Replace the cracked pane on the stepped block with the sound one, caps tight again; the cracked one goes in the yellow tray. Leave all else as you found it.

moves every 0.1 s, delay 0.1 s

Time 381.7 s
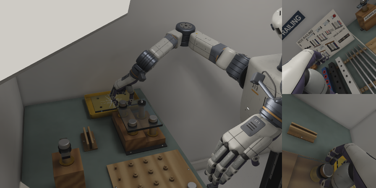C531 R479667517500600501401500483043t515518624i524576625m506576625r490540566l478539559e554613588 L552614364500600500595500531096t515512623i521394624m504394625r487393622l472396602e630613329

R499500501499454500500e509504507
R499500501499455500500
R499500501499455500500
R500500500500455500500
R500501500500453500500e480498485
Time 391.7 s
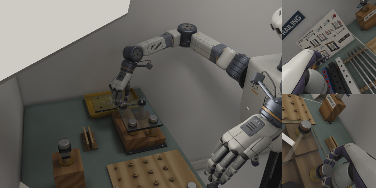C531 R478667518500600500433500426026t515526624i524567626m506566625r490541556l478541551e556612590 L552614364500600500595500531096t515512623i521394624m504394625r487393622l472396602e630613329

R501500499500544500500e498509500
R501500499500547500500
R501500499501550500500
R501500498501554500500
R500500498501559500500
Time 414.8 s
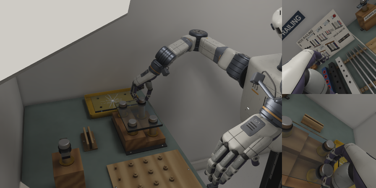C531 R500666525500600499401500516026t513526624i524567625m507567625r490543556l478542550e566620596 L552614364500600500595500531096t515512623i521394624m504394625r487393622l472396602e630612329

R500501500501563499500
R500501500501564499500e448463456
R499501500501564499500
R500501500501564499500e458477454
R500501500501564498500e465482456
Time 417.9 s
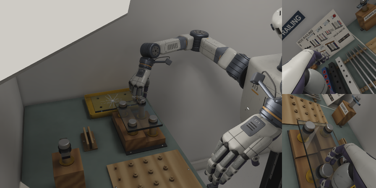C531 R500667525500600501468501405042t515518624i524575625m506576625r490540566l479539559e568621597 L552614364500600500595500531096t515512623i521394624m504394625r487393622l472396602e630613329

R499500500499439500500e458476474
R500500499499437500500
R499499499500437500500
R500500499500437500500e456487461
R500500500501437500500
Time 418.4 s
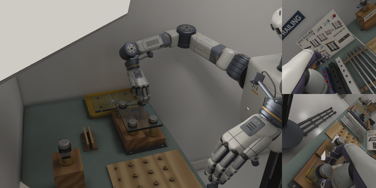C531 R500666525500600500563500423042t515518624i524575625m506576625r490540566l479539559e547612582 L552614364500600500595500531096t515512623i521394624m504394625r487393622l472396602e630613329

R500501500501437500500e467485461
R500501500501437500500
R500500500501437500500t500511500i500489500m500489500e480487470
R500500501501437500500t500504500i500499500m500498500
R500499501501449500500t500503500i500497500m500497500
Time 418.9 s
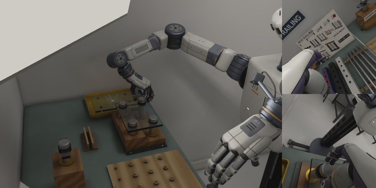C531 R500667525500600499599500515033t515523624i524571625m506571625r490540566l479539559e535607567 L552614364500600500595500531096t515512623i521394624m504394625r487393622l472396602e630612329

R500500500501471500500i500498500m500498500
Rt501507499i500495500m500495499r500500499l500500499
Rt501513497i499492499m500492498r500500497l500500497
Rt500501500i499500500m501500500r500499500l500500501
R500500500500504500500t500504499i499497499m500498499r500500501l500500501e501497500
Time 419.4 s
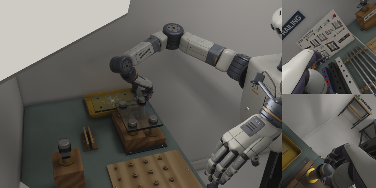C531 R500667525500600500587500549027t515526624i524568625m506568625r490540564l479539558e534607565 L552614364500600500595500531096t515512623i521394624m504394625r487393622l472396602e630612329

R500500500500523500500t501510498i499494499m500495499r500501498l500500499e504499505
R500500500500545500500t501516496i499491498m500492497r500500497l501500497
R500500501500559500500r500500497l501501497e513508521
R500500501500562500500t501516496i499491498m500492498r500500497l501501498
R500500500500563501500t502516496l501501498e525506532
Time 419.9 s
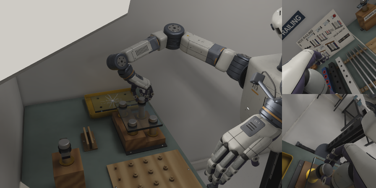C531 R500667525500600500599500483026t514526624i524567625m507567625r490540562l479540556e538608572 L552614364500600500595500531096t515512623i521394624m504394625r487393622l472396602e630612329

R500500500500563500500r500500497l500500498
R500500500499563500500t503516496m499492497r500500497l500500498
R500500500499563500500e542515540
R500500500500563501500r500501497l500501498
R500500500500562500500
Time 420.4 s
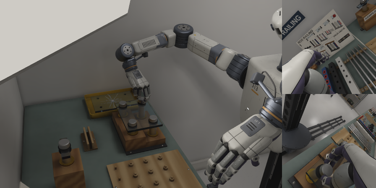C531 R500667525500600500535500406026t515526624i524567625m506567625r490541558l479540553e555614589 L552614364500600500595500530096t515512623i521394624m504394625r487393622l472396602e630612329

R500500500500560500500
R500500500500558500500m500493498r499501499l500501499
R500500500500555501500
R500500500499553501500
R500500499499552500500r500502499l500500499
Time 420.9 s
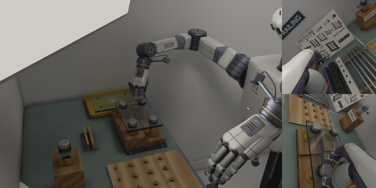C531 R500667525500600500444500417026t515526624i524567625m506567625r490542556l478542551e573624600 L552614364500600500595500531096t515512623i521394624m504394625r487393622l472396602e630613329

R500500499500551500500
R500500499500551500500
R500500500500552500500
R499500500500553499500
R499501500501556499500e461474480
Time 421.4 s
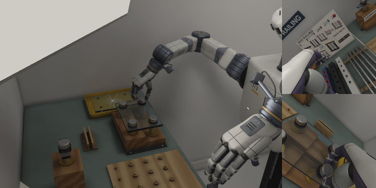C531 R500667525500600499402500478026t514526624i524567625m506567625r490544556l478542551e571623599 L552614364500600500595500531096t515512623i521394624m504394625r487393622l472396602e630613329

R499501500501560499500
R499500500501562499500
R499501500501563499500e447465456
R500500500501564499500
R500500500502564499500e458474455
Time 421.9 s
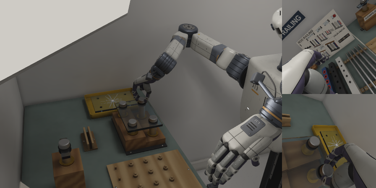C531 R500667525499600498428501569026t514526624i524567625m506567625r490544556l478542551e548608582 L552614364500600500595500531096t515512623i521394624m504394625r487393622l472396602e630613329

R500500500501564498500
R500500500501564498500e472480459
R500500500501553498500t502508498i499496499m500496499e482482469
R500500500501531499500t499500500i500499500m500500501
R500500500500500499500t500498500i500502500m500502500
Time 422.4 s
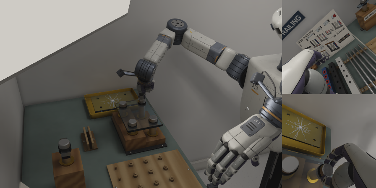C531 R500667525499600500518500598027t514525624i524568625m506568625r490544556l478542551e537601567 L552615364500600500595500531096t515512623i521394624m504394625r487393622l472396602e630613329

R500500500500469499500t500496500i500504500m500504500
R500500500500447499500t501493500i500508500m500508499r500499502l500499501e518501524
R500500500500438500500t501493500m500508500r500496504l501497503
R501500500500437500500t501496500m500505500r500498504l500499504e534510541
R501500500500438500500i500501500m501501500r500499507l501499503
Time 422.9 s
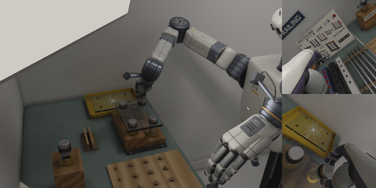C531 R499667525500600499453501588043t515518624i524575626m506576625r490541558l478540552e546603579 L552614364500600500595500531096t515512623i521394624m504394625r487393622l472396602e630613329

R501500500500438500500r500500506l501500506e545535546
R500500501500437501500
R500500502500438501500
R500500501499441501500r500500501
R500500500499445500500r500500501
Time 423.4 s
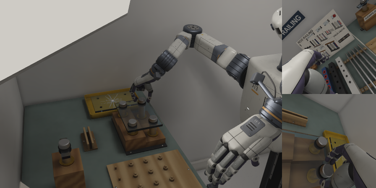C531 R500667525500600501400500505043t515517624i524576626m507576625r490541565l479539559e568620597 L552614364500600500595500530096t515512623i521394624m504394625r487393622l472396602e630613329

R500500500499447500500
R499500501499449500500
R499500501499449500500
R499500501499449500500
R499500501500449500500
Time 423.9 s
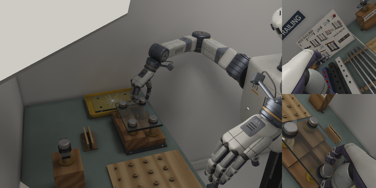C531 R500667525500600500431501427043t515517624i524576626m507576625r490540566l479540559e573624600 L552614364500600500595500531096t515512623i521394624m504394625r487393622l472396602e630613329

R499500500500447500500
R500500500500444500500
R500500499499440500500e460477477
R500500499499438500500
R499500499500437500500
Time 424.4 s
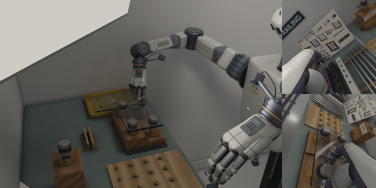C531 R500667525500600500516500401043t515517624i524576626m507576625r490540566l479540559e558616591 L552614364500600500595500531096t515512623i521394624m504394625r487393622l472396602e630612329

R500500500500437500500e456484463
R500500500500436500500
R500500500500436500500e464487461
R500501500501437500500e470487463
R500500500501437500500t500506500i500493500m500494500
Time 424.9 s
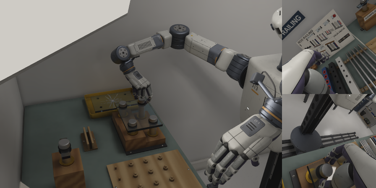C531 R500667525500600499597500474043t515517624i524576626m507576625r490540566l479540559e539609573 L552614364500600500595500531096t515512623i521394624m504394625r487393622l472396602e630612329

R500500500501437500500t500502500i500498500m500499500e482489472
R500500500501440500500t500507499i499496499m500497499r500500499l500500499
R500500501501459501500t500504500i500494500m500495500r500500501l500499500
Ri500495500m500495500
R500500501501496500500t500502500i500496500r500500501l500500501
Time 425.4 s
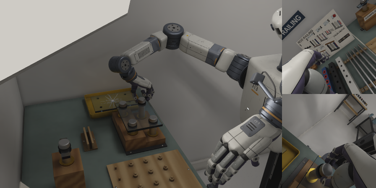C531 R500667525500600500587500549030t515524624i524568626m507569625r490540566l479539559e534606566 L552614364500600500595500531096t515512623i521394624m504394625r487393622l472396602e630613329

Rt500498500i500501500m500495500
Rt501506499i500496499m500498499r500500499
Rt501512497i499493498m499495498r500500497l501500497
R500501500500513501500t501512498
R500501500499535501500m500494498r500500497e505503509
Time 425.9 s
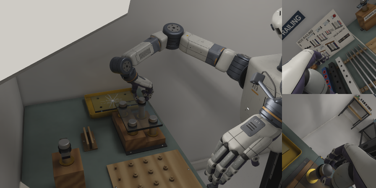C531 R500667525500600500587500548027t515525624i524567625m506568625r490540565l479539558e534606565 L552614364500600500595500531096t515512623i521394624m504394625r487393622l472396602e630613329

R500500500499554500500i499493499r500500497l501500497
R500500500499561500500t501511498r500500497e514506522
R500500500500563500500r500500497
R500500500500562500500t502512497i499493498r500500497l500500498e527506533
R500500500500563500500t502513497i499492498m499494498l500500498
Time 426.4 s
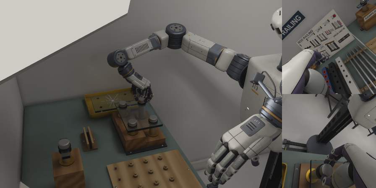C531 R500667525500600500593500462027t514525624i524567626m507568625r490540560l479539555e542610577 L552614364500600500595500531096t515512623i521394624m504394625r487393622l472396602e630613329

R500500500500562500500t502514497r500501497l500501498
R500500500499562500500
R500501500499563500500t502515496i498492498m500494498l500501499e548518537
R500500500500562500500m500493498r499501499l500501499
R500500500500559500500t503515496
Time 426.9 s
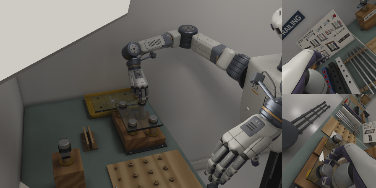C531 R500667525500600500515500401026t514526624i524566625m506567625r490541557l479540552e562617594 L552614364500600500595500531096t515512623i521394624m504394625r487393622l472396602e630612329

R499500500500557500500i498491498r500501499l500501499
R500500500499554501500r500501499
R500500500500552501500
R500501500500550500500
R499501499500550499500
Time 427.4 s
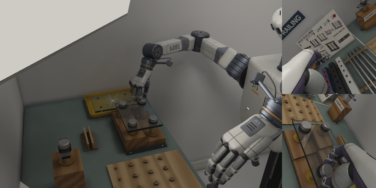C531 R500667525500600500431500427026t515526624i524567626m506567625r490542556l478542551e575625600 L552614364500600500595500531096t515512623i521394624m504394625r487393622l472396602e630613329

R500500500500551500500
R500500500500553500500
R500501500500555500500
R499501500501558499500e457471478
R499501500501561499500
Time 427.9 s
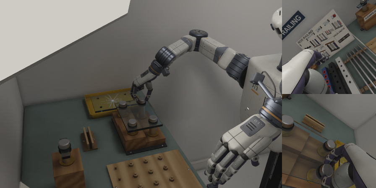C531 R500667525500600499400500505026t514526624i524567626m506567625r490542556l478542551e565619596 L552614364500600500595500531096t515512623i521394624m504394625r487393622l472396602e630613329

R499500500501563499500
R500501500501564499500e449466455
R500501500501564499500
R500500500501563499500e462478456
R500501500501563498500e469484460
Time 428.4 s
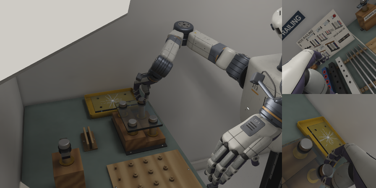C531 R500667525499600499453500588026t514526624i524566626m506567625r490542556l478542551e543606576 L552614364500600500595500531096t515512623i521394624m504394625r487393622l472396602e630612329

R500500500501560498500t502512497i499493498m500495499e477482464
R500500500501543498500t501504499i500498499m500498499
R500500500500518499500t500499500i500501500m500501500
R500500500499483499500t500497500i500503500m500503500e505497506
R500500500500456500500t500495500i499505500m500505500
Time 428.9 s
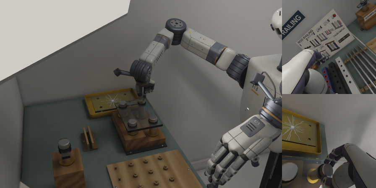C531 R500667525500600500517500599029t514524624i524568626m506568625r490542556l478542551e538601568 L552614364500600500595500531096t515512623i521394624m504394625r487393622l472396602e630613329

R500500500500441500500t501492500i500510500m500508500r500500503l500500503
R501500500500438500500t501494500i500507500m500506500r500499504l500499503e530509537
R501500500500437500500t501497500i500504500m500503500r500498507l501498506
R501500500500436500500l500499504
R500500500500437500500t500501500i500499500r500500504l500500503
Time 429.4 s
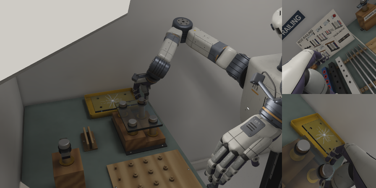C531 R500667525501600500428500570044t515517624i524576626m506576625r490541562l479540556e552607585 L552614364500600500595500531096t515512623i521394624m504394625r487393622l472396602e630613329

R500500501500438501500r500500502l500500502
R500500501499440501500r500500502
R500500501499443501500
R499500500499446500500l500500501
R499500500499448500500r500500501
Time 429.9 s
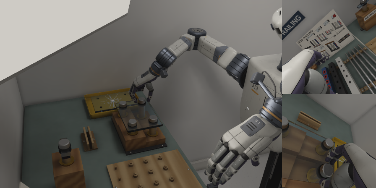C531 R500667525500600501405500470043t515518624i524576626m506576625r490540565l478540558e572624599 L552614364500600500595500531096t515512623i521394624m504394625r487393622l472396602e630613329

R499500500499449500500
R499500501499449500500l501499501
R499499501499449500500
R499499501500448500500
R500500500500445500500
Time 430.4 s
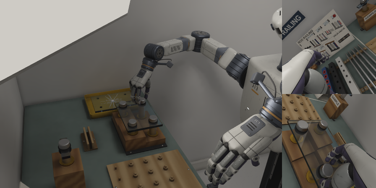C531 R500667525500600500459501409043t515518624i524576626m506576625r490540566l479539560e571623599 L552614364500600500595500531096t515512623i521394624m504394625r487393622l472396602e630613329

R500501499500442500500
R500500499499439500500e457479474
R500500499499437500500
R500500499500436500500e455480464
R500500500500437500500
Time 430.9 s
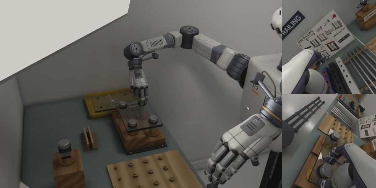C531 R500667525500600500545500411043t515518624i524576626m506576625r490540566l479539560e551614586 L552614364500600500595500531096t515512623i521394624m504394625r487393622l472396602e630612329

R500499500500437500500e461485460
R500500500501437500500
R500500500501437500500e473488465
R500501500501436500500t500511500i500489500m500489500e479488469
R500500501501437500500t500504500i500497500m500498500
